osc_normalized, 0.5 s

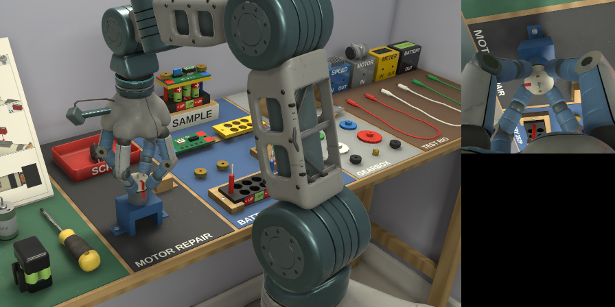R 581 65 96, 0 0 -100, 53 -85 0, 29, tips 0 -23 156, 24 0 157, 0 25 157, -23 0 157. Base. Camera -145 540 639, 63 -60 -49, -67 -74 5

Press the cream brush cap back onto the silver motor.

[-0.001, 0.000, -0.040, 0.000, 0.000, 0.000, 0.83, 0.000, 0.000, 0.000, 0.000, 0.000, 0.000, 0.000, 0.000, 0.000, 0.000, 0.000, 0.000, 0.000, 0.000, 0.000]
